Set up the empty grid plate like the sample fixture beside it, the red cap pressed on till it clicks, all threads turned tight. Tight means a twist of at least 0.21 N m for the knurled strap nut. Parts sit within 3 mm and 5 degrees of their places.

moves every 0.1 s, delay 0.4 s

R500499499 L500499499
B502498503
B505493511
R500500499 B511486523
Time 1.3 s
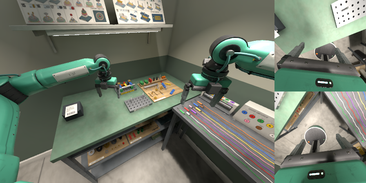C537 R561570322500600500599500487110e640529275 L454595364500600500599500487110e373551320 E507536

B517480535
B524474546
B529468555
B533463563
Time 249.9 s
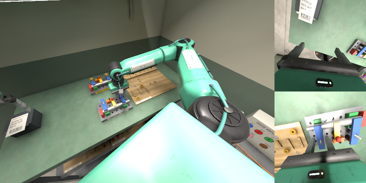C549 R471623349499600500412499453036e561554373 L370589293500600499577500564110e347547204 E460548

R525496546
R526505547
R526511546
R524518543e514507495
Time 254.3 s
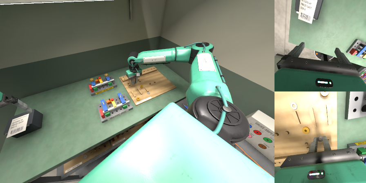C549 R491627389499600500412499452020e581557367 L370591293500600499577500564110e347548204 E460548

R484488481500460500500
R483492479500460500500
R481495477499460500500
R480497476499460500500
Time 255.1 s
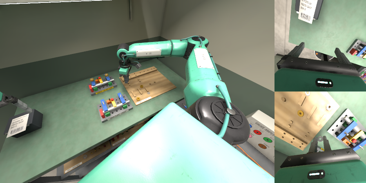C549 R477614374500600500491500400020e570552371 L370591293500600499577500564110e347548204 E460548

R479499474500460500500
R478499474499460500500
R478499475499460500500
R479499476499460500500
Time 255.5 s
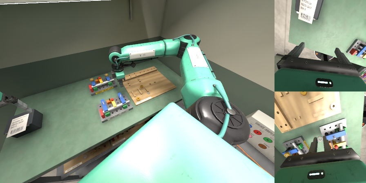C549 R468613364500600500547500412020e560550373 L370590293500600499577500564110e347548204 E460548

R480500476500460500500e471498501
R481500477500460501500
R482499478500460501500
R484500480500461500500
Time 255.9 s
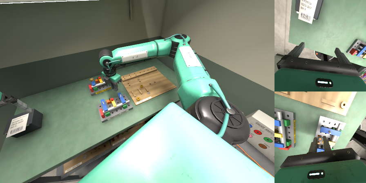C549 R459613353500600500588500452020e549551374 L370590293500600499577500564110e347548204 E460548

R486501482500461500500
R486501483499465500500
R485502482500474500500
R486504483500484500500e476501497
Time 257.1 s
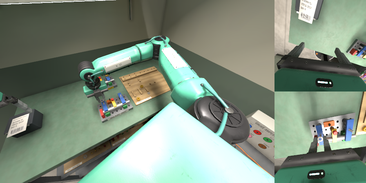C549 R443617336500600499588500547020e528553373 L370591293500600500577500564110e347548204 E460548

R502499500
hold
hold
R501500500
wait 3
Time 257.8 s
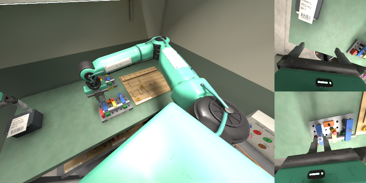C549 R443617336500600499588500547020e528553374 L370591293500600500577500564110e347548204 E460548

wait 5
R501503499500499500500
R501508499
R501509499
R501507499
R501510499
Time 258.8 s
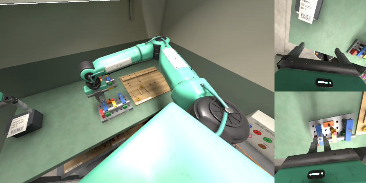C549 R443618336500600499588500547020e528553374 L370591293500600500577500564110e347548204 E460548

R501513499
R501512500
R501509500
hold
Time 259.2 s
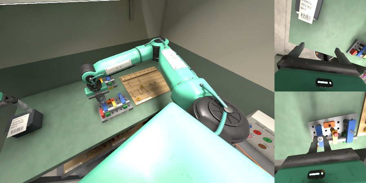C549 R443622336500600499588500548020e528556374 L370591293500600500577500564110e347548204 E460548

hold
hold
R501500499500500500513
hold
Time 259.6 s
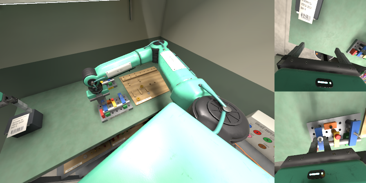C549 R443626336500600499588500548020e528558374 L370591293500600500577500564110e347548204 E460548

hold
R501499500
R501497500
R502489500
R503479501
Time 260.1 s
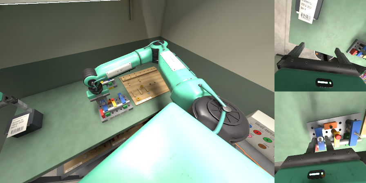C549 R443626336500600499588500548033e528558374 L370591293500600500577500564110e347548204 E460548

R510467504
R519462508
R533467514e535484502
R543478519e546489501
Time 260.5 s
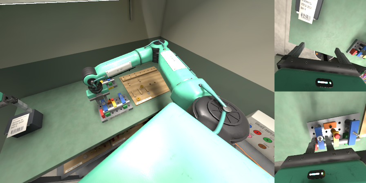C549 R444622336500600499588500548033e528556374 L370591293500600500577500564110e347548204 E460548

R549490523e556498500
R551499523e558504497
R551504523e556504493
R551506523
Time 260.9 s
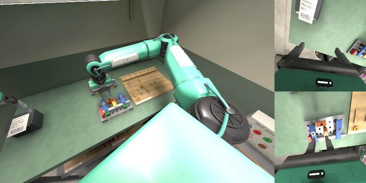C549 R456609342500600499588500548033e543549375 L370591293500600500577500564110e347548204 E460548

R551506523
R551505523
R551505523
R550505523
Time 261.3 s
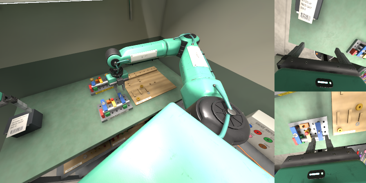C549 R477609352500600499588501548033e568550371 L370590293500600499577500564110e347548204 E460548

R550507523e546505475
R549511522e543504473
R546520521
R541529518
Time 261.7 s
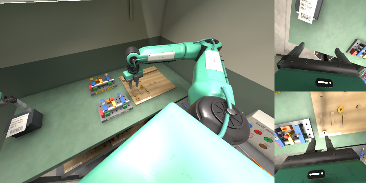C549 R498612361500600499588501548033e591554362 L370590293500600500577500564110e347548204 E460548

R529535513
R518537507
R509529503
R503519500501500500500
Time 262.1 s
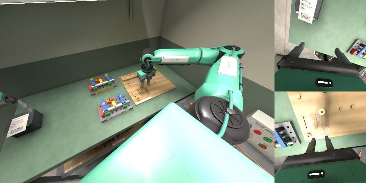C549 R516621371500600499588501548033e607557351 L370590293500600500577500564110e347548204 E460548

R500508499
hold
hold
R500499499
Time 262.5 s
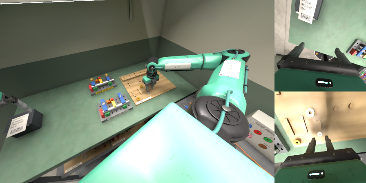C549 R522633373500600499588500548033e610559349 L370590293500600499577500564110e347548204 E460548

hold
R499499499
hold
hold
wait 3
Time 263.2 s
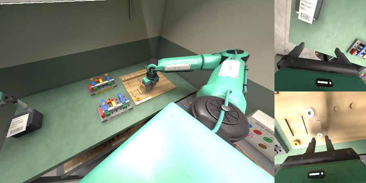C549 R521634373500600500588500548033e609559349 L370590293500600499577500564110e347548204 E460548

hold
R500505498
R500512497
R500516497
R500516498
R500512499
R500508499
hold
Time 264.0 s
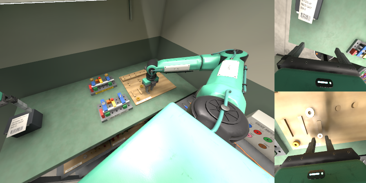C549 R521637372500600500588500548033e609560350 L370590293500600499577500564110e347548204 E460548

hold
hold
R500499499
hold
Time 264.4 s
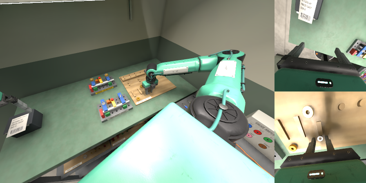C549 R521642372500600500588500548033e608561351 L370590293500600499577500564110e347548204 E460548

hold
R500499499500500500466
hold
hold
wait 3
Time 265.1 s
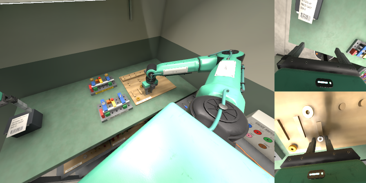C549 R521642372500600500588500548021e608561351 L370590293500600499577500564110e347548204 E460548

R500493499
R500483498
R498470498
R494457497
R486451493
R476451488e484490514
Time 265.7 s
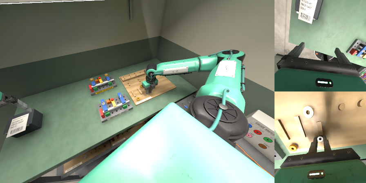C549 R521640372500600500588500548020e608560350 L370590293500600499577500564110e347548204 E460548

R466460484e472489522 Le500498500
R456472480e460489528
R451485478
R447493477
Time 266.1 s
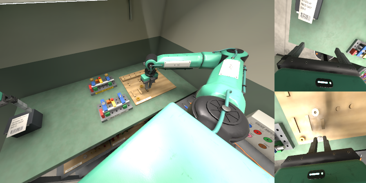C549 R515622370500600500588500548020e606558352 L370591293500600499577500564110e346548204 E460548

R447498476
R447500475e442495524
R450502476e443494519
R455503479e448498515
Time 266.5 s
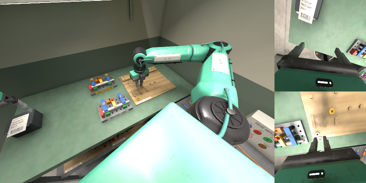C549 R496614362500600500588500548020e589554364 L370591293500600499577500564110e347547204 E460548

R466505484e460502509 Le500500503
R481506490
R493507495
hold
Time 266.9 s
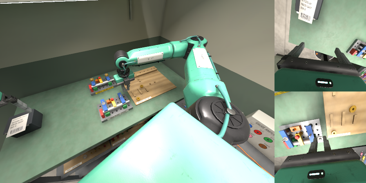C549 R475615352501600500588500548020e566553372 L370591293500600499577500564110e347547204 E460548

hold
hold
hold
hold
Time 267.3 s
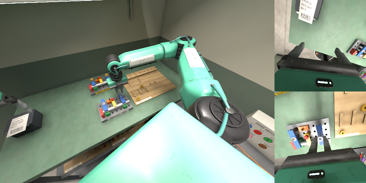C549 R469617350500600500588500548020e559553373 L370590293500600500577500564110e347547204 E460548

hold
R502499500
hold
hold
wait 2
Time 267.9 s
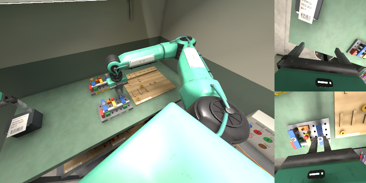C549 R470617350500600500588500548020e559553373 L370591293500600499577500564110e347547204 E460548

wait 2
R500504499
R500509499
R500510499
R500508499501501500500
R500509499
R501512499
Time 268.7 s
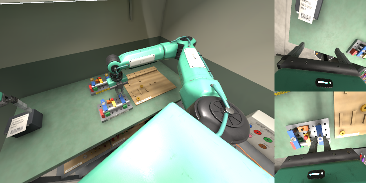C549 R470618350500600500588500548020e559554373 L370591293500600500577500564110e347547204 E460548

R501512499
R501510499
hold
R501501500
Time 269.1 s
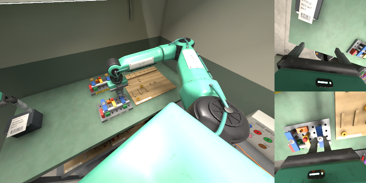C549 R469622350500600500588500547020e559556374 L370591293500600500577500564110e347547204 E460548

hold
hold
R500500500500500500513
hold
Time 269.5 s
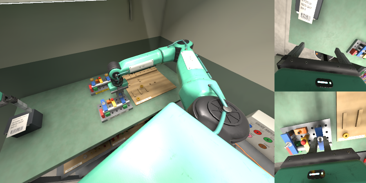C549 R470626350500600500588500547020e559557374 L370591293500600500577500564110e347547204 E460548

hold
R501499499
R501494499
R502485499
R506475500
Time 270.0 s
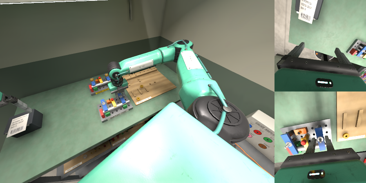C549 R469626350500600500588500547033e558558374 L370591293500600499577500564110e347548204 E460548

R512468501500499500500
R518470502500495500500
R522480503500488500500
R526491505499484500500e526495493
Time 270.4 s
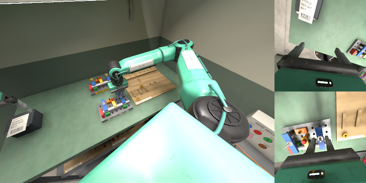C549 R470622350500600500588500547033e560555373 L370591293500600499577500564110e347547204 E460548

R531499506499482500500
R534505506500482500500
R534510505500481500500
R531515505500482499500
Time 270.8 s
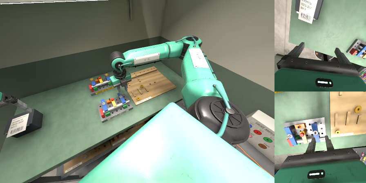C549 R477612351500600500582500557033e570552371 L370591293500600500577500564110e347547204 E460548

R528521504500483499500
R523528503500488499500
R518534502500494500500
R512533502
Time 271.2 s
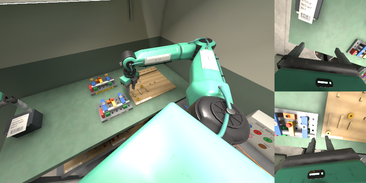C549 R491615354499600500564501577033e585555366 L370591293500600500577500564110e347548204 E460548

R506524500
R501513499
hold
R500500499
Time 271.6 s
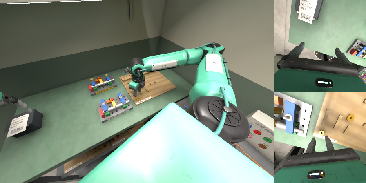C549 R500628356500600499553501585033e592559362 L370591293500600499577500564110e347548204 E460548

hold
hold
hold
hold
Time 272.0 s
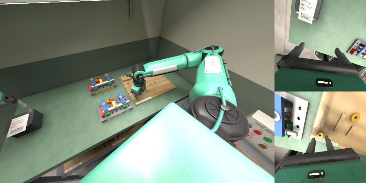C549 R500633356500600500553500585033e592560362 L370591293500600499577500564110e347548204 E460548

hold
hold
hold
R499499499
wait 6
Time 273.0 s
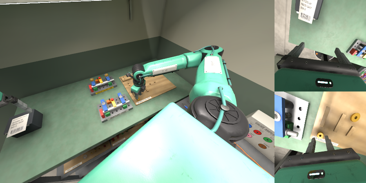C549 R500633356500600500553500585033e591560362 L370591293500600499577500564110e347548204 E460548

R500505499501500500506
R500512500
R500516500e494502503
R500517499
R500513499
R501509499
hold
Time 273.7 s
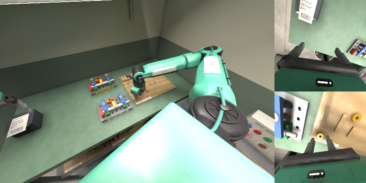C549 R500636356500600500553500585039e590561363 L370591293500600499577500564110e347548204 E460548

hold
hold
R500499499
hold
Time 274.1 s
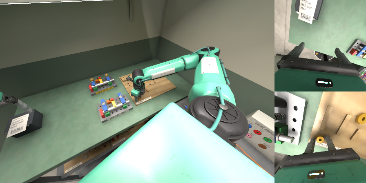C549 R500642356500600500553500585039e590562363 L370591293500600499577500564110e347548204 E460548

hold
R500499499500500500460
hold
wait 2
R501499499
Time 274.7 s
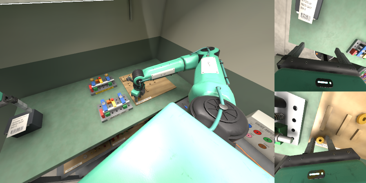C549 R500642356500600500553500585029e589562363 L370591293500600499577500564110e347548204 E460548

hold
R500494499
R500484499
R498471498
R495458497
R488452495500499500500
R479453491500496500500e479484510 Le500501502
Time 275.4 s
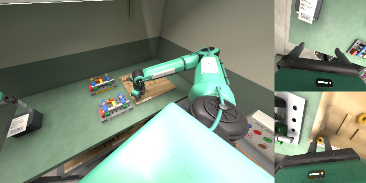C549 R500640356500600500553500585025e590562363 L370591293500600499577500564110e347548204 E460548

R469461488500491500500
R461471485500486500500
R455482483500483500500
R451491481500482500500
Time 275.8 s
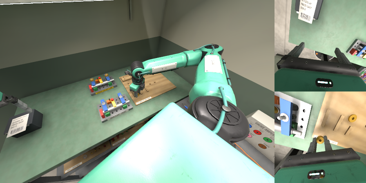C549 R496623355500600500552500585025e587557365 L370591293500600499577500564110e347548204 E460548

R448497480500483500500e439494514
R448500480500483500500e436494509
R449500481500483501500
R452500481500482501500
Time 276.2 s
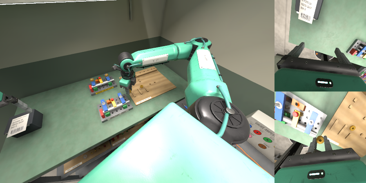C549 R480613349500600500533500594025e567553372 L370591293500600499577500564110e347548204 E460548

R458501483500484501500
R465503486500488501500
R474504490500493501500
R485506494
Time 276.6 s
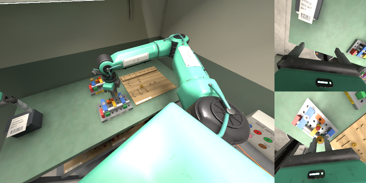C549 R458613341500600500509500600025e542551375 L370591293500600499577500564110e347548204 E460548

R494506497
hold
hold
hold
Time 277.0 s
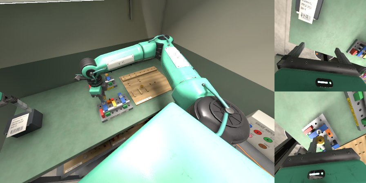C549 R444614336500600500493500600025e529552374 L370591293500600500577500564110e347548204 E460548

hold
hold
hold
hold
